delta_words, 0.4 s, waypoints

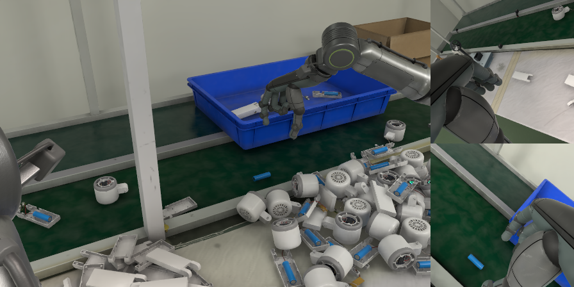R 148 457 897, -8 100 -6, -65 -1 76, 47, tips 18 11 148, 18 99 147, 7 52 88, -12 48 79, -26 47 71. L -249 327 213, 0 100 0, 94 0 -33, 114, tips 18 13 147, 25 -124 148, 5 -125 149, -15 -125 145, -33 -123 122. Camera 630, -1 49 87, 100 2 0

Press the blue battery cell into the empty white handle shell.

R left 16 down 48 away 11 tipnear 1 cw 8 tipleft 1 close 10t500508487i499493487m500500500r500500500l501500500 L right 0
